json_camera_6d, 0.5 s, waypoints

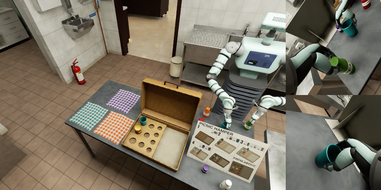R 687 250 1253, 5 71 70, -17 69 -70, 49, tips 12 11 104, 18 73 105, 3 73 105. L 871 217 1219, 4 71 70, 70 -52 49, 26, tips 13 -18 104, 17 -57 105, 3 -57 105. Base. Camera 1944, -5 -71 -70
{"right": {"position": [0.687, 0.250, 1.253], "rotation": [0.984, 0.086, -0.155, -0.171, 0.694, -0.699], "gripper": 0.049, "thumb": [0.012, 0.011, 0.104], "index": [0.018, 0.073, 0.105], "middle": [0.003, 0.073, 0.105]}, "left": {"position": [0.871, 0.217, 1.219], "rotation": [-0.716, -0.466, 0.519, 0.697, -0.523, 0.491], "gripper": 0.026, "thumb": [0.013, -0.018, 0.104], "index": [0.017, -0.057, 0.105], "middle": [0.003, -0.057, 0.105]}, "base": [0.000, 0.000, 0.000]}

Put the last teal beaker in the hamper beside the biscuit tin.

{"right": {"position": [0.687, 0.239, 1.242], "rotation": [0.984, 0.087, -0.155, -0.171, 0.694, -0.699], "gripper": 0.035, "thumb": [0.016, 0.045, 0.095], "index": [0.017, 0.048, 0.101], "middle": [0.003, 0.061, 0.103]}, "left": {"position": [0.870, 0.208, 1.210], "rotation": [-0.716, -0.466, 0.519, 0.697, -0.523, 0.491], "gripper": 0.011, "thumb": [0.015, -0.043, 0.096], "index": [0.017, -0.041, 0.101], "middle": [0.004, -0.048, 0.102]}, "base": [0.000, 0.000, 0.000]}
